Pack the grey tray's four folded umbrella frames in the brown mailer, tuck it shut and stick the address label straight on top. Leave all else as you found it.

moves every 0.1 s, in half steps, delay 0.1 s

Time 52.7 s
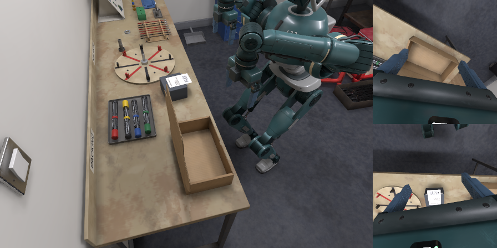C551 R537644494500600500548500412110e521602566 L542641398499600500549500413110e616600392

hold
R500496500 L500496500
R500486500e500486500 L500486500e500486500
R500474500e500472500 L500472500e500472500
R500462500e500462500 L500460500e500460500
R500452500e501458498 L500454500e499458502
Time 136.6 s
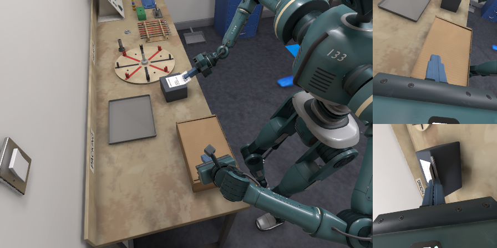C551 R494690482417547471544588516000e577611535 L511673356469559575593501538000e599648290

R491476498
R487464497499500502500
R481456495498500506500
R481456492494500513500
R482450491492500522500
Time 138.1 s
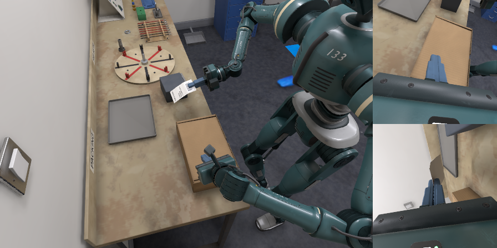C551 R501675442407521471520598507000e573642524 L511673356469559575593501538000e599648290

R536504398
R534502399500502503500
R535502402499502504500
R536504401498502503500e498574403
R533504401498502503500
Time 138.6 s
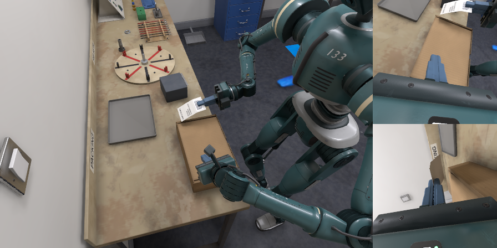C551 R510676415405518474517598505000e572666501 L511673356469559575593501538000e599648290

R533502401499502504500
R535502402500504503500
R535502405499502502500
R528502420499502502500e506522415
R520502439499502502500
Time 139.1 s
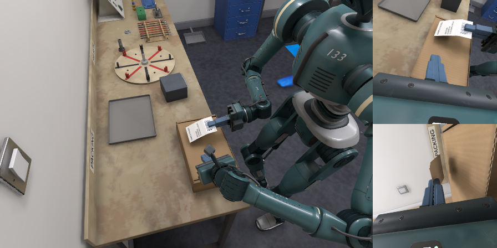C551 R520676388404515477514599504000e574678474 L511673356469559575593501538000e599648290

R511502468499500502500
hold
R500500500
hold
R500502500 L500500503
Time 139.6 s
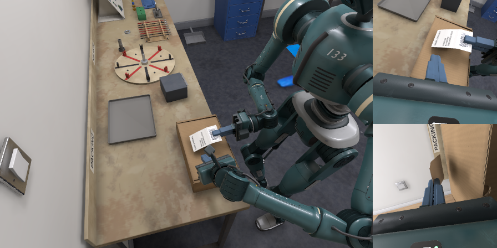C551 R521677383404514477514599503000e575679470 L511673356469559575593501538000e599648290

R500516500 L495506522498504499500
R500532500 L489512545497508498500
R499536502 L483516563497510498500
R500532500 L481520572494512498500
R500530500 L481522575494512498500
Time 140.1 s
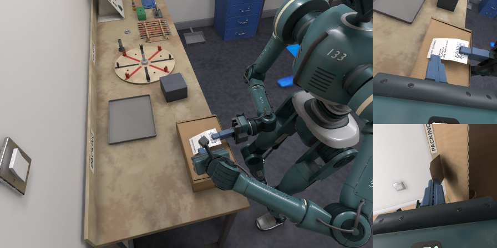C551 R521684383404514477513599503000e576679470 L507677370477562575595500530000e590650297

R500528500 L482524570494512498500
R502516501 L487532551496508499500
L493538531497504500500
L497538513
R500500500 L499532504
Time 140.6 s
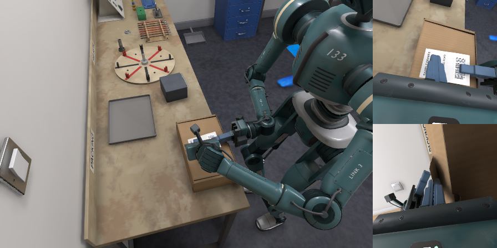C551 R521687383404514477514599503000e577679470 L505686380481564574597500525000e582653306

L500530500
L500526500
L501516498
hold
hold
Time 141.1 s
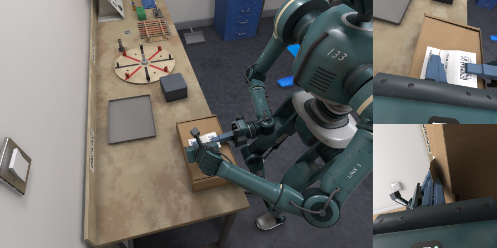C551 R521687383404514477514599503000e577679470 L504688380480563575597501525000e583655307

R500500500
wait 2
R500498500500500500510
R500494500
hold
R502498501
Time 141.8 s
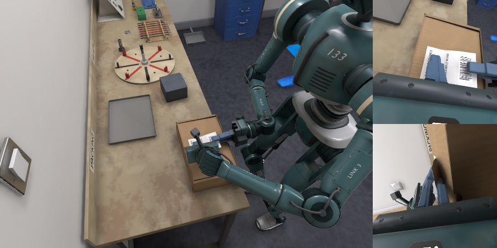C551 R522686383404514477513599504010e577679470 L504688380480563575597501525000e583655307

R517498504
R535498510500500500505
R542494521500498500500e512500527
R535488533502492501505e491490547 L503514500
R512480556503480505500e470470592 L503498500
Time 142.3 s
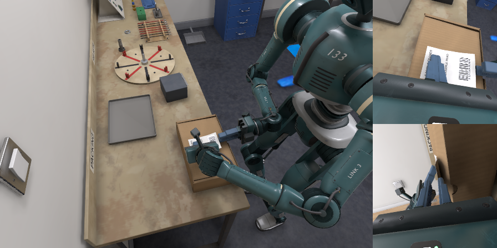C551 R530684389405514473513599505020e578679476 L505688381481563575597500525000e583655307

R489472578507470508506e460442630 L507484501
R479468591507464508500e458416648 L522476505
R479466591507464508505e466394645 L539482508
R479466591507464508500e477376635 L544502509
R477468589507464508506e492362619 L534516509
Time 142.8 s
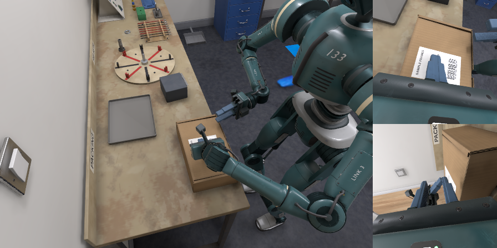C551 R526676410416510447504599513031e569655513 L511685382481564574597500525000e587654303

R477468592505466509500e506354605 L519528505
R479468591505466509503 L509528502
R484476574507472508500 L502518501
R488486557506478505500
R491492531
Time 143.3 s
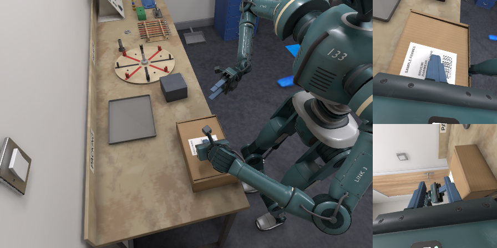C551 R521669432435509425492598518040e573622532 L514689383480563575597501525000e589656303

hold
R498500499500500500500
L502512497
L502498497
L506482499
L521474506
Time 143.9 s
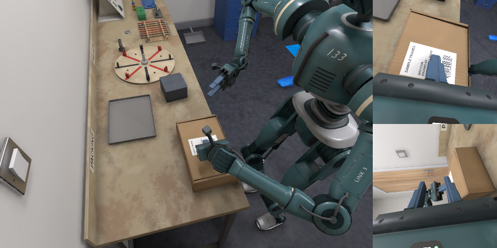C551 R521668432435509425492598518040e573621532 L514687383481564574597500525000e589655302

L539480508
L544500509
L535518508
L518528507
L507530503
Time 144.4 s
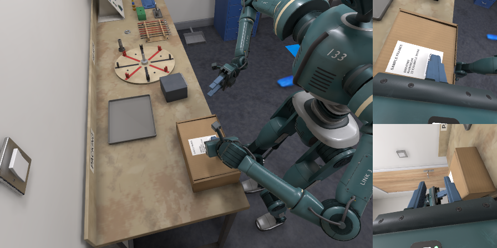C551 R521668432435509425492598518040e573621532 L523688385481564574597500525000e594656300

L502518501
L501514498
hold
hold
hold
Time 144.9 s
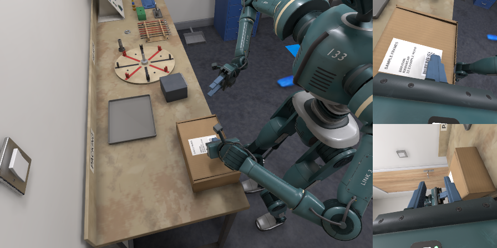C551 R521668432435509425492598518040e573621532 L523689385480563575597501525000e594657300

hold
hold
R496500499
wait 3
L502494494
L503472490497500498510
